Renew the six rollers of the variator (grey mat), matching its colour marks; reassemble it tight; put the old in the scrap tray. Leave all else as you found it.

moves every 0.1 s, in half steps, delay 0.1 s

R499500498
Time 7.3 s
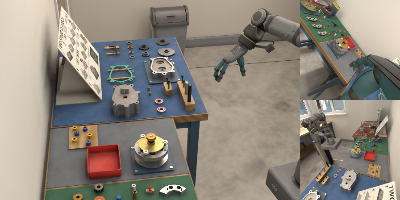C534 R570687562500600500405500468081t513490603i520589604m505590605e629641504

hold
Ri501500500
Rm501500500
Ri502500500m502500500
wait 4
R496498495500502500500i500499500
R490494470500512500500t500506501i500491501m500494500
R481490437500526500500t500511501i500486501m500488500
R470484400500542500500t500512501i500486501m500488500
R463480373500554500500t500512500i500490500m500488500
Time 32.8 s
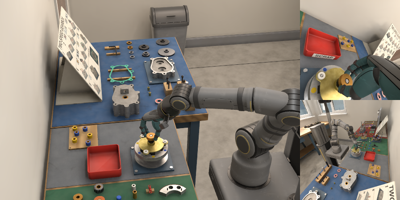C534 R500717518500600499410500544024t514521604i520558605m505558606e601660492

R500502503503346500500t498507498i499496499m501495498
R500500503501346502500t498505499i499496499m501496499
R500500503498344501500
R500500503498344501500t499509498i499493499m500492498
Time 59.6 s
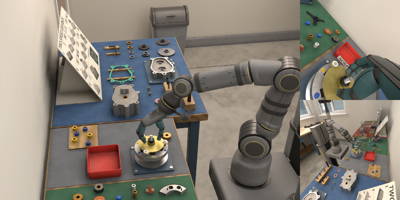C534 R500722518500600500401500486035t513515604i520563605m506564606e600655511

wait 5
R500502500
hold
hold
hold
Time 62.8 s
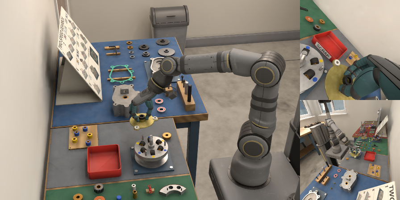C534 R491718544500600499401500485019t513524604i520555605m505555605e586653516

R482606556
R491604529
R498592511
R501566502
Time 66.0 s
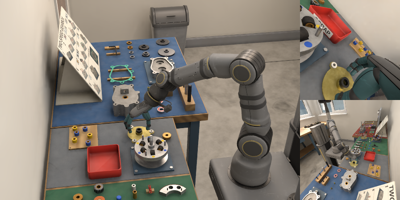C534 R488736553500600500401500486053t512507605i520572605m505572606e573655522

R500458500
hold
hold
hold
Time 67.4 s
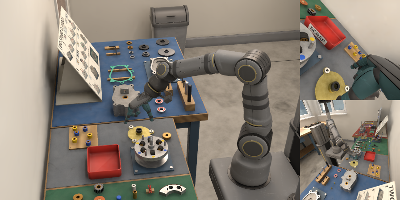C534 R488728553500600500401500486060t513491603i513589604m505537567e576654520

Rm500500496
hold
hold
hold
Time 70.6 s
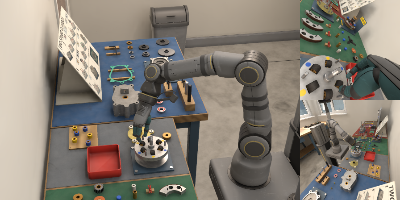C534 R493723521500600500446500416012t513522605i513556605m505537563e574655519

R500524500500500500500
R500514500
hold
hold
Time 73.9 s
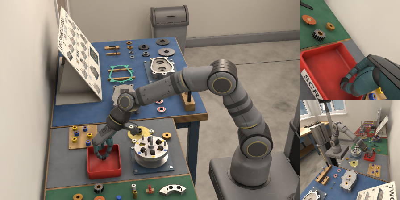C534 R459738517500600500407500464003t513529604i514551605m505538553e554662518

hold
Rt501508498i501493498
Rt500503499i500497499
Rt500499500i500501500
Rt500499500i500501500
Rt500498500i500502500
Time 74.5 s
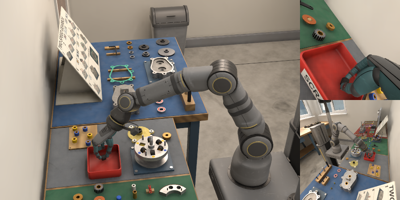C534 R459739517500600500407500464005t513528604i513552605m505538553e554662518

Rt500498500i500502500
Rt500494500i500505500m500500501
Rt500493500i500505500m500501503
Rt500494500m500498506
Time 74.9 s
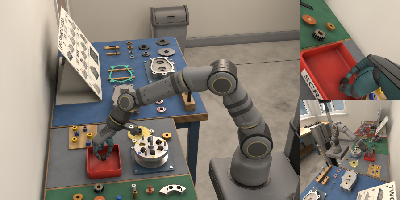C534 R459739517500600500407500464011t513524604i513556605m505538553e554662518

Ri499502500m500499506
Rm500499506
Rm500500502
R498496501i500501500m500500502
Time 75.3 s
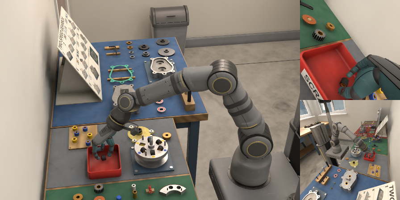C534 R459739517500600500407500464016t513520604i513559605m505537561e554662518

R495472506496504498500
R486450518490508497500m500500502
R462450543474522492500m500500501
R439466573457536489500
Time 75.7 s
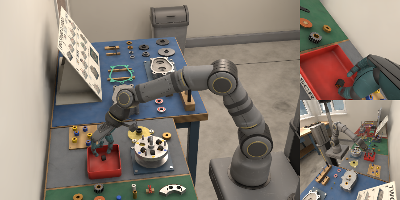C534 R457733519502600495405500468016t513519604i513560605m505536562e553662518

R421486591443548487500
R415498603438552491500
R420502600439552495500
R426504592443548500500
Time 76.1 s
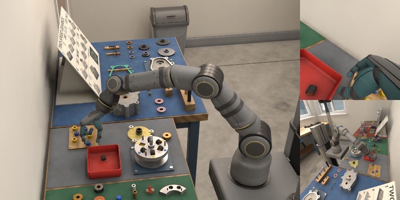C534 R445731532503594465400501494016t513519604i513560605m505536562e541672527

R439504575451540501500
R451504559461530504500
R469502538475520504500
hold
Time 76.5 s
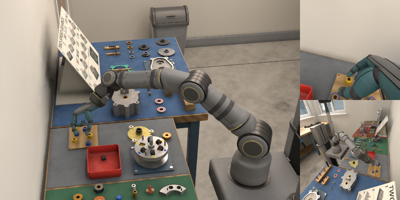C534 R436732541494583445401501512016t513519604i513560605m505536562e535681534

hold
hold
hold
hold
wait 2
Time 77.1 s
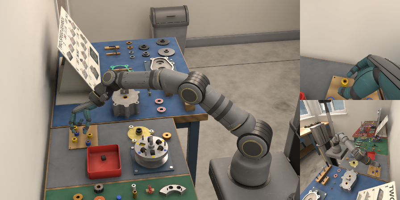C534 R435732543492582443401500514016t513519604i513560605m505536562e535682535

R502500499
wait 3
R483502498t500501500i500498500
R470508497t500504499i500496499
R468518497t500501500i500498500
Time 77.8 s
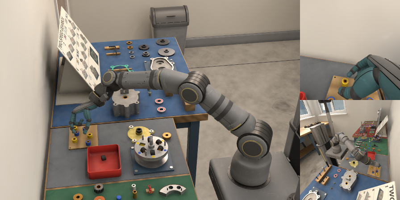C534 R434732542492582443401501514016t513520604i513559605m505536562e534684535

R475526496t500503500i500497500
R486532498t501506499i501494499m500500498
R494532499t500499500i500501500m500500501
R497530500i500502500m500500501
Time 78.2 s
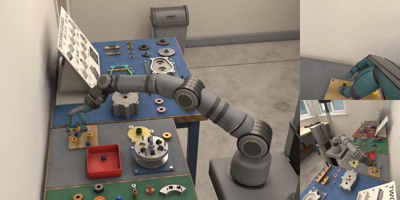C534 R431736542493582443401501514009t513524604i513554605m505536561e531688536

R500526500m500500501
R500518500
hold
hold
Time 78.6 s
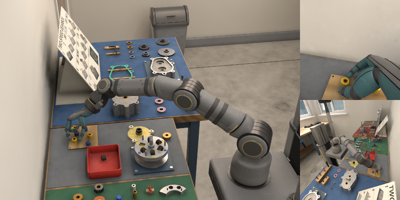C534 R431739542492582443401501514014t513521604i513557605m505536563e531689536

hold
hold
Rt500505500i499496500
hold
Ri500496500
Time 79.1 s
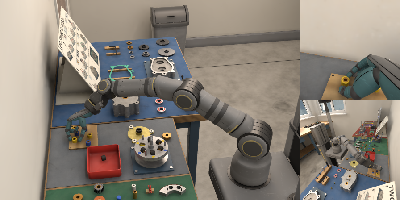C534 R431740542492582443401500514011t513523604i513556605m505536562e531689536

Rt500504500i501496500
Ri501496500
Rt500501500i500499500
Rt500504498i500495498m500500498
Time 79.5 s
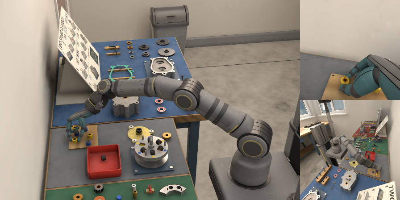C534 R431740542492582443401500514007t513526605i513553606m505536562e531689536

Rt501507498i501493498m500500497
R503484498503500500500i501493498
R509456496506502501500t501508498i501493498m500500497
R531438485520504497500
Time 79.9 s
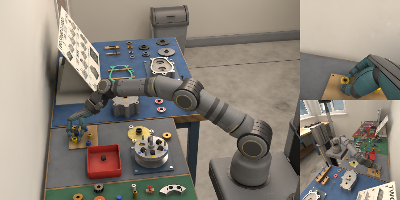C534 R431739542492582444401500514006t513526604i513552605m505536560e531689536

R566438471544508492500m500500497
R596448458565510487500
R617458450576512485500
R628464447581514482500m500500497
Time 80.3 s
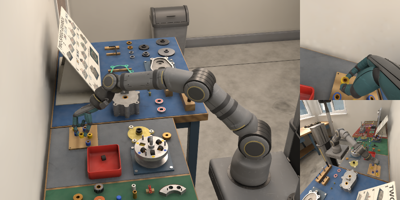C534 R440731538494593464402501518006t513526604i513552605m505537557e539675527

R629468446583514481500
R628470444582514479500
R625470447580512477500
R622472446582512476500m500501499
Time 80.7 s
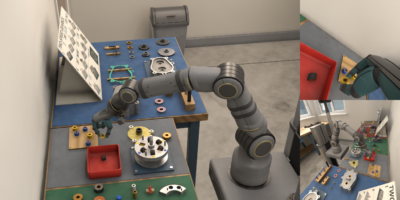C534 R463726530504599511404501526006t513526604i513552605m506537554e561658508

R620472450582514476500
R614476452582514476500
R607478456576514478500
R590490463566512481500
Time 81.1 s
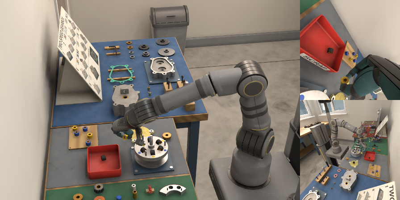C534 R480723524517588545405502532006t513526604i513552605m506538553e571656506

R570508470546508485500
R546518481530506490500
R526516491
R512508496508502497500
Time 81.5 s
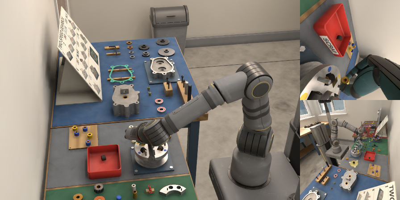C534 R491724520525572564407500536006t513526604i513552605m506538553e573656503

hold
R500500500
hold
hold
hold
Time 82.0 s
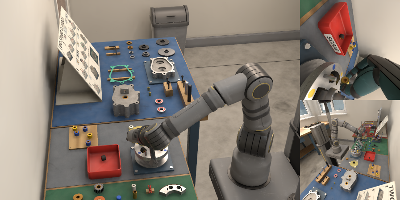C534 R492724520526571566407500537006t513526604i513552605m506538553e573656502

hold
R498500501
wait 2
R497508502
R498516504
R499516506
R500512507
R500508507
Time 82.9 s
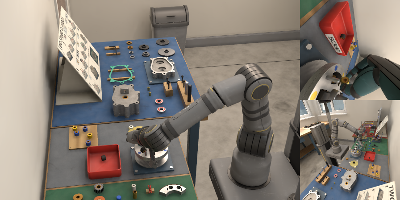C534 R492726520526571566407500537006t513526604i513552605m506538553e572656501

R501508504
R498506501
hold
R497502500
